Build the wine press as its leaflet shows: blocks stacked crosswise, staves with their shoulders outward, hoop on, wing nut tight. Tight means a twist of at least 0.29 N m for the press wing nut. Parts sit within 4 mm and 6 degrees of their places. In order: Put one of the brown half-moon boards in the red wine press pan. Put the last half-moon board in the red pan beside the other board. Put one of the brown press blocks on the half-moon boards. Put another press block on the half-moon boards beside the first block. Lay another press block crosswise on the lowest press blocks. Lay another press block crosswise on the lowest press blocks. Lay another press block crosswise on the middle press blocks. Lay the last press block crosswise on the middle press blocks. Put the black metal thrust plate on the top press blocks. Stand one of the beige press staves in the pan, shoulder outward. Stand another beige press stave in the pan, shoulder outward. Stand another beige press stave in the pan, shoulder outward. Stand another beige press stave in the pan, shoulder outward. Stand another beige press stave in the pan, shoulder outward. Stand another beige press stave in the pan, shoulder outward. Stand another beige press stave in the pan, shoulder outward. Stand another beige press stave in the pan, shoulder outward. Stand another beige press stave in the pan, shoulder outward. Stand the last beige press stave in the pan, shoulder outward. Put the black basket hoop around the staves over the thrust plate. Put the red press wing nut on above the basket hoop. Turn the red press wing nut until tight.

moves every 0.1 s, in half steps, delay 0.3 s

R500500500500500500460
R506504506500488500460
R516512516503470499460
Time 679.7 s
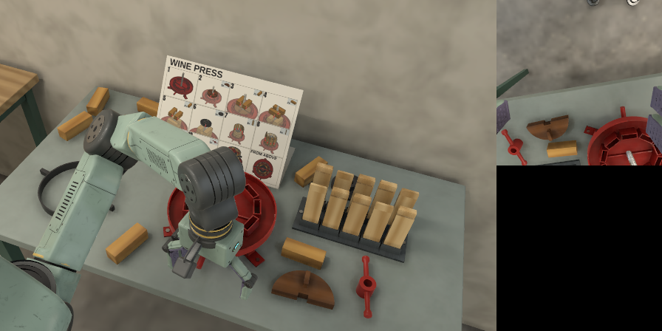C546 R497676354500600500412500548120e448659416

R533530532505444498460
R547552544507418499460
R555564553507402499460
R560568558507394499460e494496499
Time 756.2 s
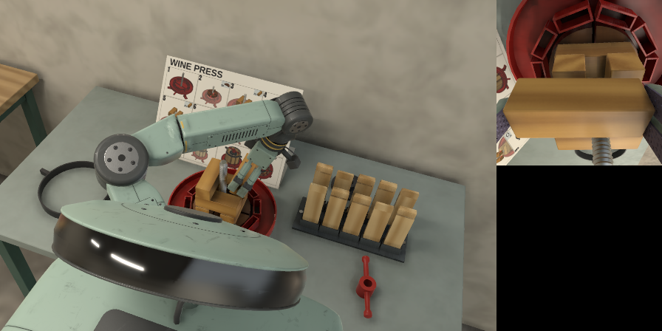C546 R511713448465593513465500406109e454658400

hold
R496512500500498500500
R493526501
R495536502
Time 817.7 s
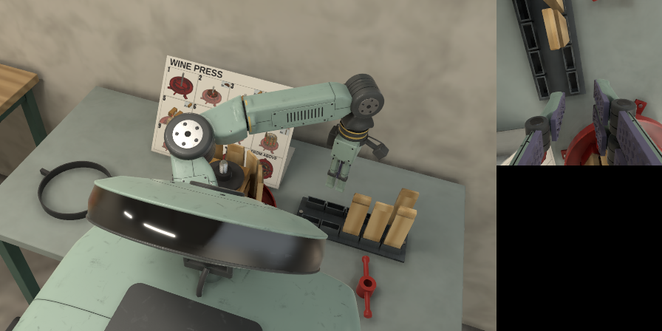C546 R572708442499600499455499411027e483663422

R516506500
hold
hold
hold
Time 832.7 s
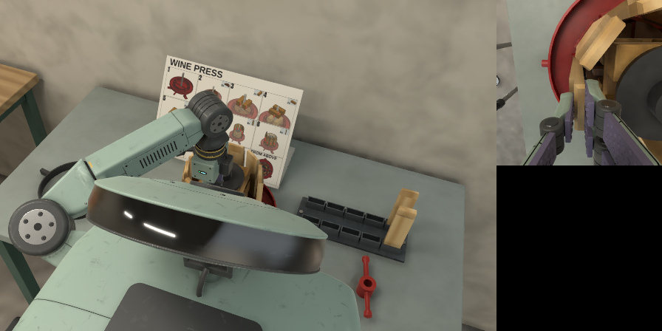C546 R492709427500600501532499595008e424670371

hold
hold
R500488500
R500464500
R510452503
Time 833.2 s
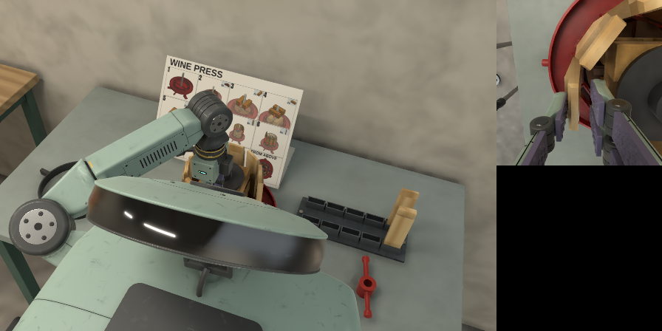C546 R492710427500600500532500595021e424671372

R525460504
R555474507500498500500e531476544
R596486512500496500500e548486583
R626494516500496500506e568480601
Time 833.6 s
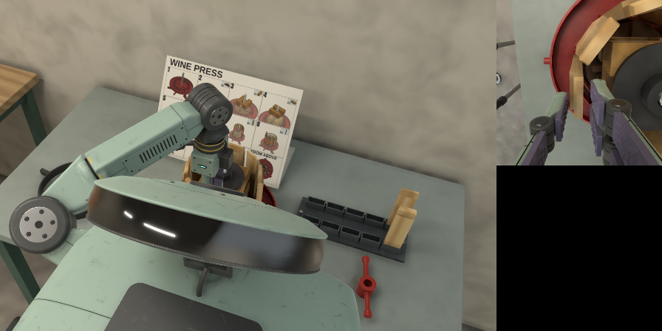C546 R493704427501600500532500595021e425668372

R640502519e585466599
R642506520500498500500e595460589
R641508522500498500500e603488600
R641512525e609502596
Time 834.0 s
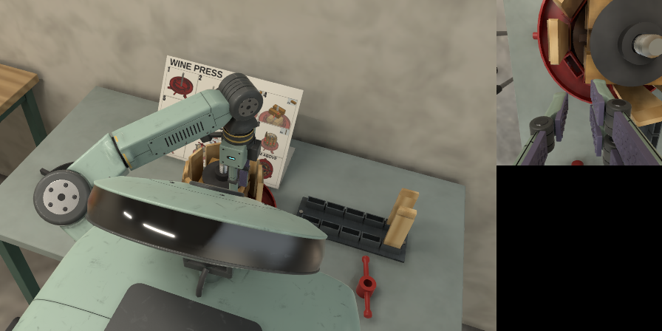C546 R510700429500600500530500595022e435663386

R639516526501498498500e613498580
R641516525e619500570
R641518525e624522573
R640520524e627526560
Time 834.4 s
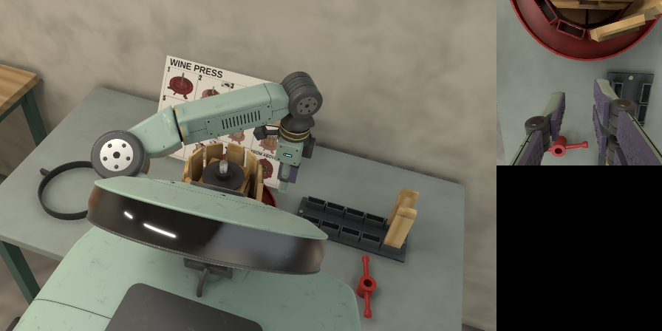C546 R539702434499600499529501596027e456659406

R640522524501502498500e631518544
R638520523e631512528
R641520522e636516518
R640522524503504499500
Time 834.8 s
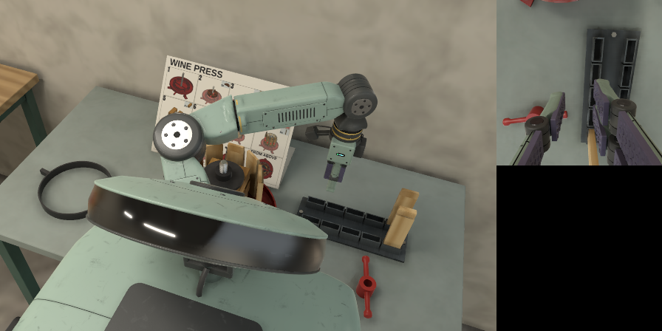C546 R568705439499600499528501596027e482661421

R642522523
R625520521502504496500
R601516516
R566512513504502497500
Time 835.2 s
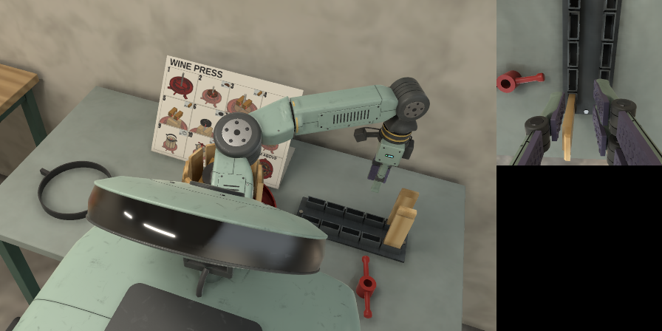C546 R596709444499600498530502595027e511665425

R530506507
R506502506
R498500504
hold
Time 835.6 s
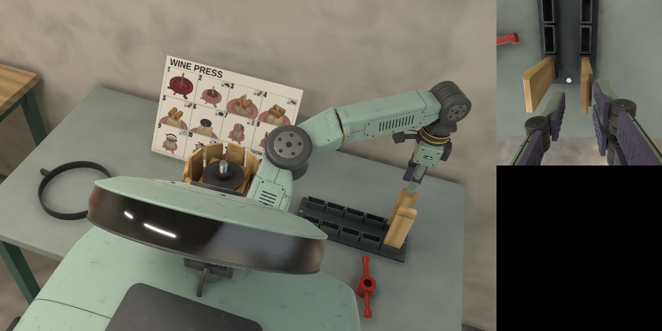C546 R618712447499600499532501595027e534669421

R499510502500500500500
R498528504
R498542504
R499544502
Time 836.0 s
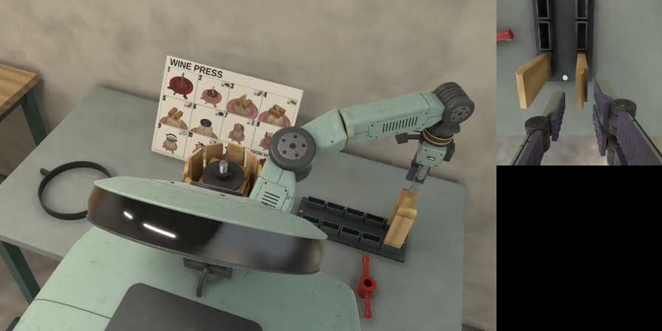C546 R619713447500600500532500595027e534669421

R500532500
R500520500
R500510500500500500473
hold
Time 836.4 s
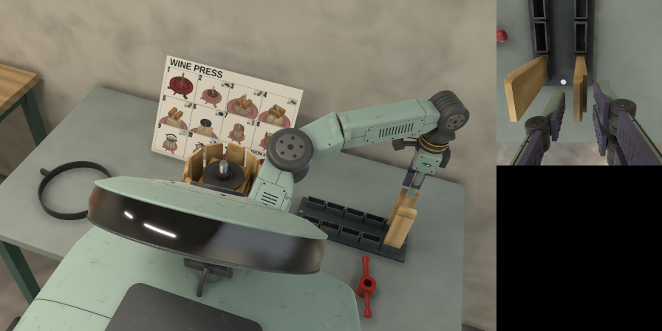C546 R619719448500600500532500595027e533672423

hold
hold
hold
hold
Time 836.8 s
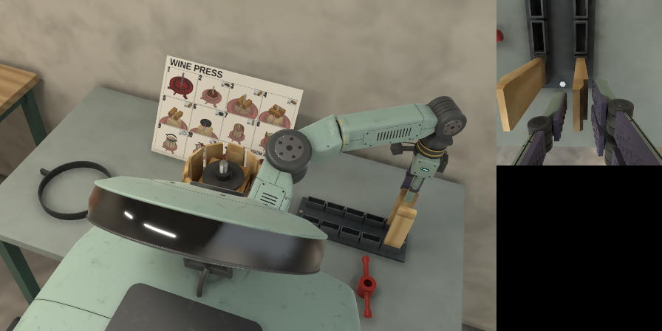C546 R619722448500600500532500595021e533673423

hold
hold
R500488500
R500466500
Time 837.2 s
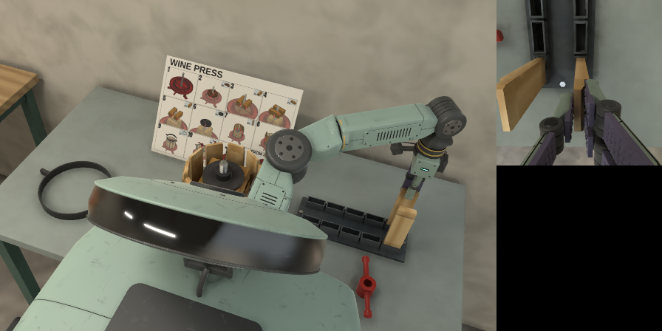C546 R619722448500600500532500595008e533673423

R494452499500504500500
R486452497500510500500
R462460495500524500500
R428466490500546500500
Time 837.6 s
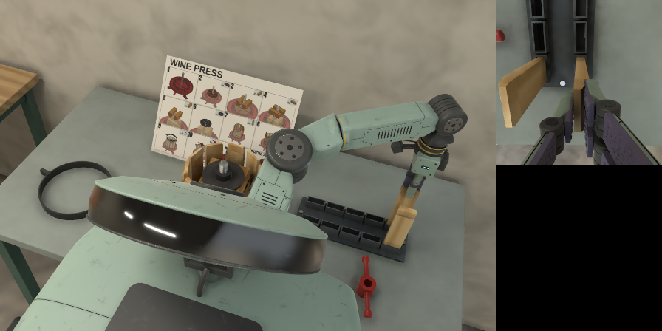C546 R619720448500600500532500595008e533672423

R397468485498564499500
R378466481497576501500e379492518
R373466478497582501500e377500513
R373468478499584502500e382502504
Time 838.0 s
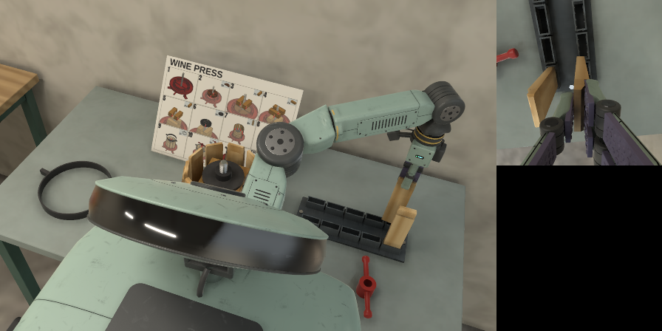C546 R611711447500600500548500588008e525667423

R367466477499586502500e378508497
R369466476499584502500e388516491
R371468477497584501500e391516483
R367470477498584504500e386502467
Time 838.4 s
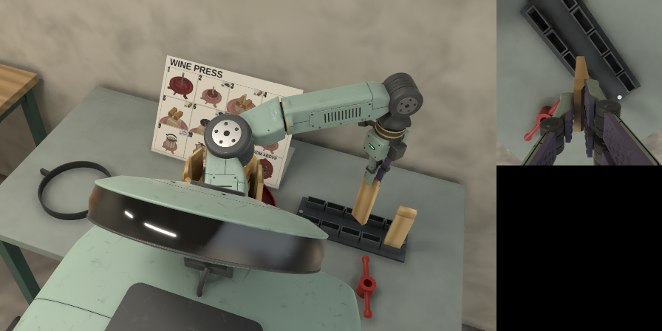C546 R586704442501600500588499548008e499666426

R367474477498584504500e382492454
R367482477499584502500e381492442
R367494477497586501500e382500433
R363502475497588501500e380498416
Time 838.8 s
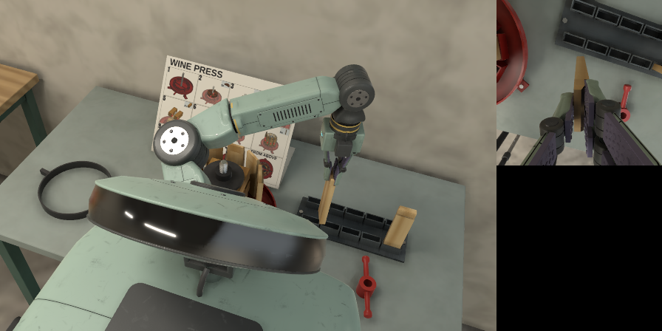C546 R559698437501600500600499491008e475668422

R369508476497584501500e391504411
R369514476499584502500e396502398
R388516480499572502500e417508409
R411512483499556502500e440502422
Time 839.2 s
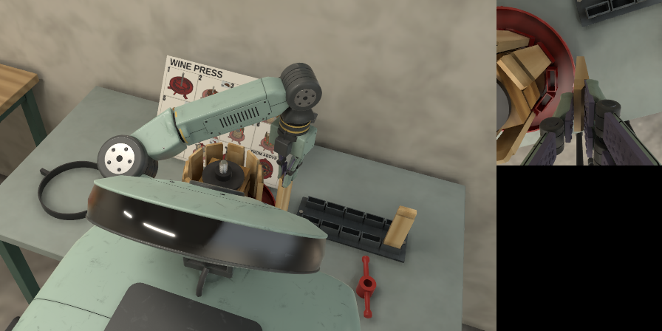C546 R532696432501600500577500436008e451668408

R447506489497534501500e465496447
R475504496497516501500
hold
hold
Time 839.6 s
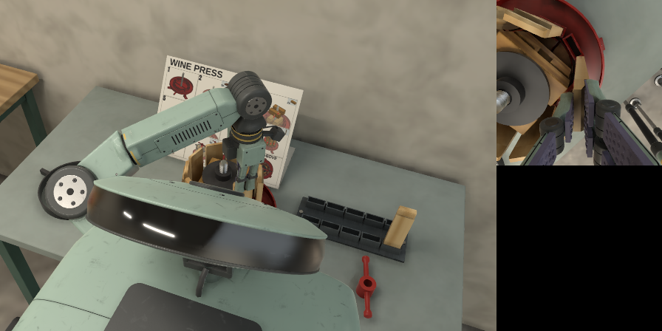C546 R509698428500600500536500407008e434669389

hold
R501504498503500499500
R501510498
R501518498503500499500
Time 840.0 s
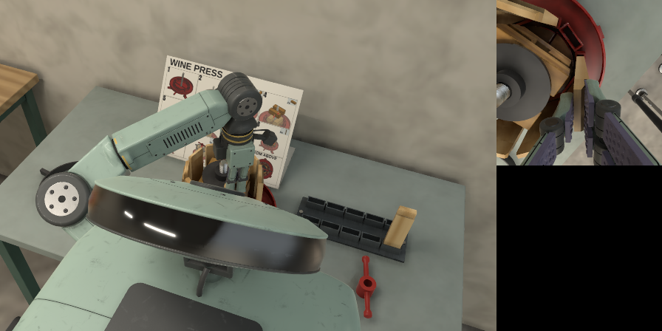C546 R506699427500600499530499405008e432668386

R501522498
R501530498
R500532500
R500534500
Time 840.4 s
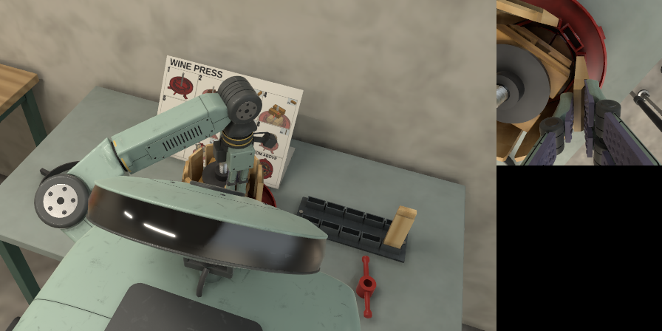C546 R506701427500600501530500405008e431670386

R500528500
R500518500
hold
hold
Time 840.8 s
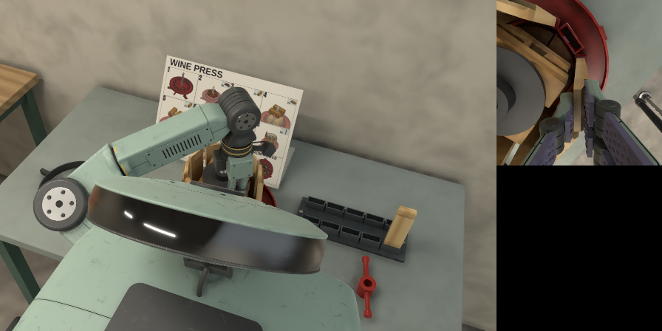C546 R506707427500600501530500405008e430673386

R500502500500500500514
R500502500500500500513
hold
hold
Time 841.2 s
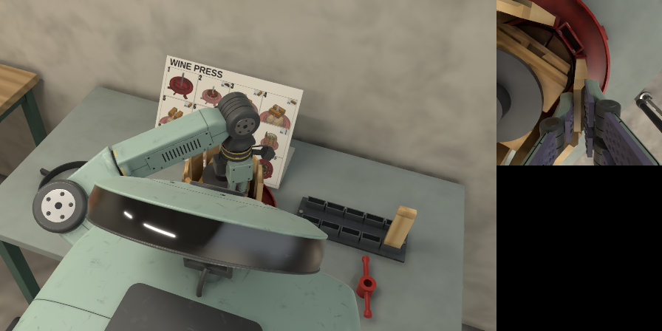C546 R506709427500600501530501405008e429674386

hold
hold
R500488500
R500466500
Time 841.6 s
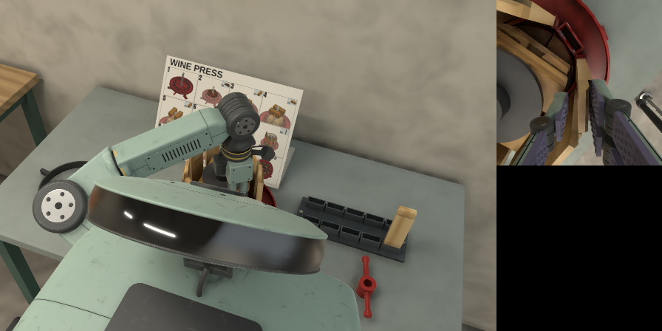C546 R506710427500600501530501405021e429674386

R506454501500502500500
R519458503500504500500
R549474506500510500500
R586488510500520500500
R618500510500526500506
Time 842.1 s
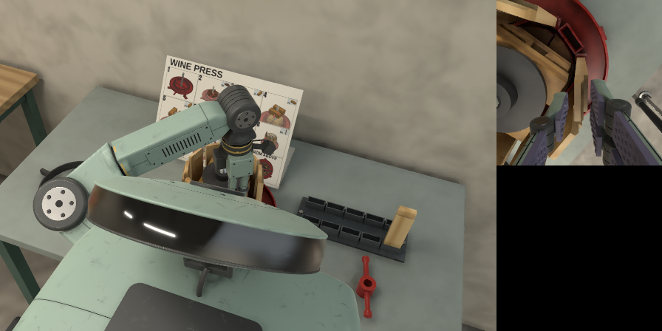C546 R506704427500600501529501404021e431671386

R630508507498528499500
R634514505500528500500
R637516504500526500500
R640518503501526498500
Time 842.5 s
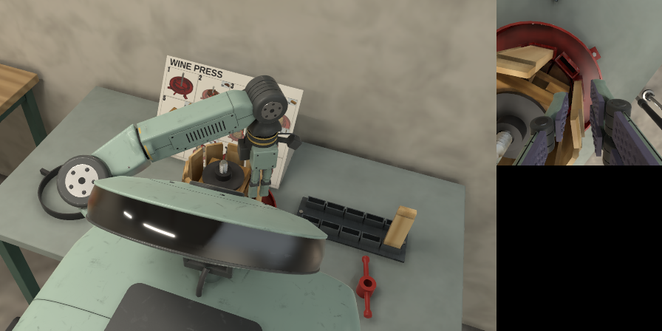C546 R522700429500600500518500402021e441666397

R640518503501524498500
R635518503501522498500e622514560
R637520504501520498500e629528557
R640522503501518498500e633528545
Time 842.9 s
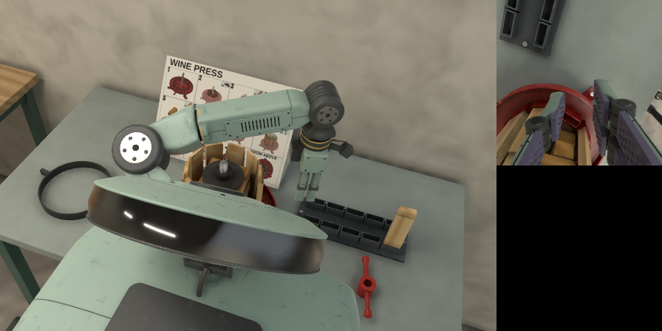C546 R550703430500600499499499400027e464662413

R639522505501518498500
R634518505501518498500
R638520507501520498500
R625518505501518498500
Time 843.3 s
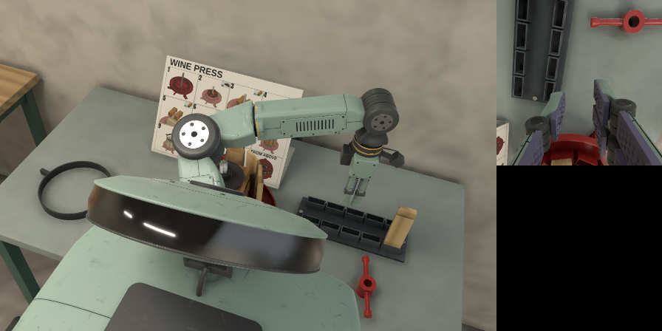C546 R578707431499600499484499401027e491665424

R598516504501512498500
R564510503502508496500
R528506504
hold
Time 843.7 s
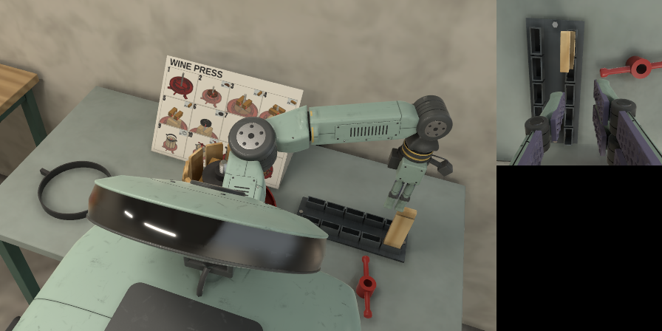C546 R605711432499600498471498404027e517668426

hold
hold
R499520502
R499538502
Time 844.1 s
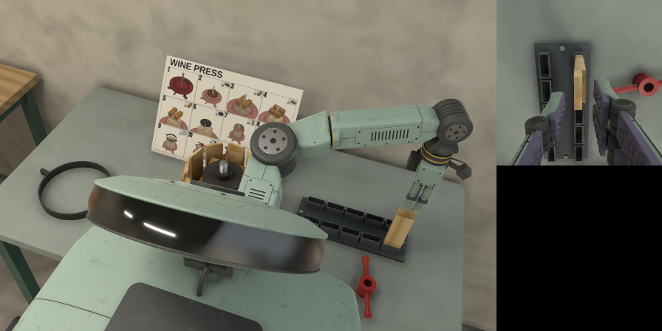C546 R613712432500600499468499405027e526669424

R499548502
R500540500
R500526500
R500514500500500500473
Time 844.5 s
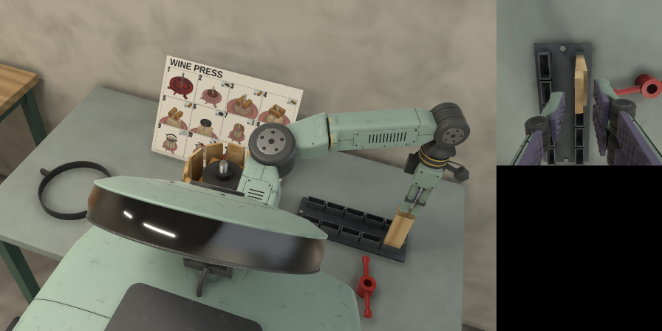C546 R613716432500600499468500405027e525671425

hold
R500502500
hold
hold
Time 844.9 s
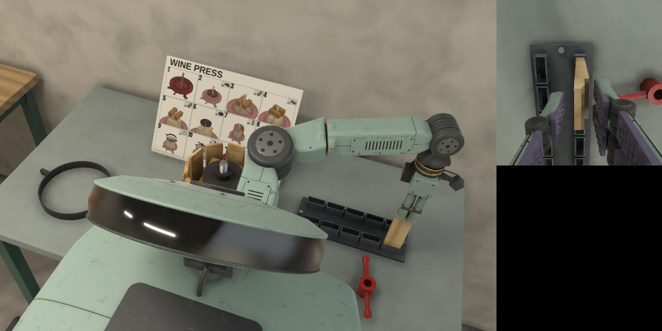C546 R613722432500600499468499405027e524674426

hold
hold
hold
R500496500
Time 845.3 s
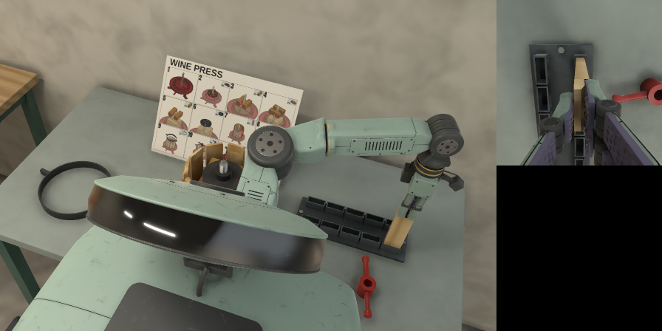C546 R613722432500600499468499405009e524674426

R500476500
R497454501
R487448500500494500500
R469458499500486500500
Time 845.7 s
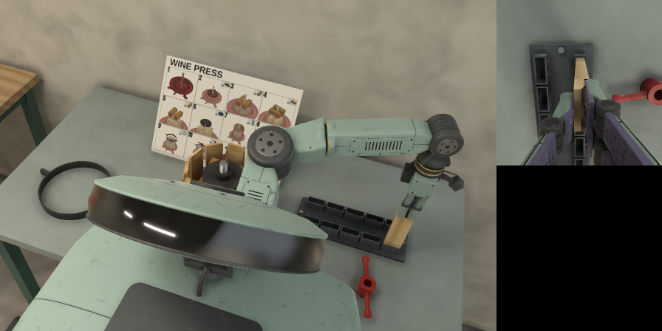C546 R613722432500600499468499405008e524674426

R430468498501470503500
R395470500499454502500
R372468501500444500500
R361464504499440502500
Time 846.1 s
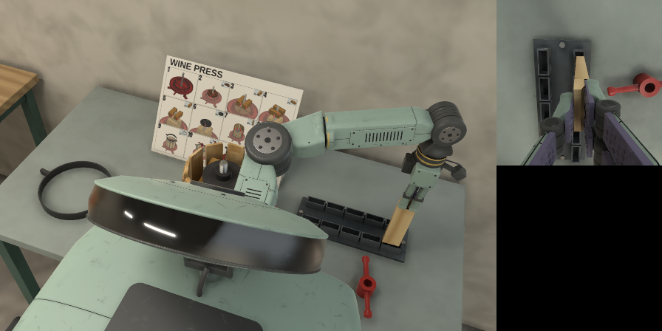C546 R610713432501600499472499404008e522669425

R360466501499442502500
R359468500497444501500e371500477
R358472497497446501500e373514474
R358476497496448503500e376506460
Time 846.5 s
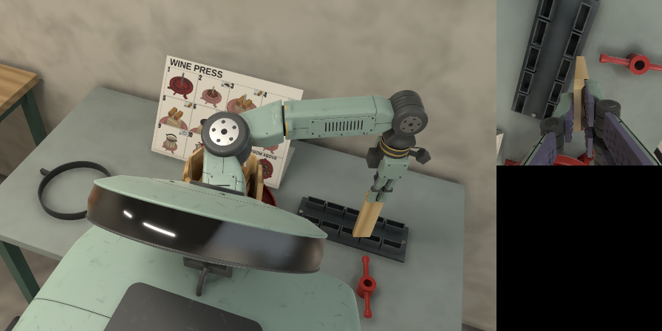C546 R587707432501600500508500400008e498663424

R358482502498450504500e380496444
R357488506498450504500
R356492513499452502500
R364496515499456502500
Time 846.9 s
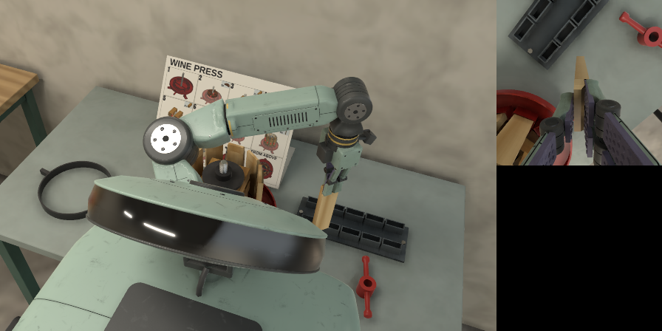C546 R558701432501600500545499411008e471663417

R388498514499464502500e423498428
R413498514499472502500e446494441
R452498508499486502500
hold
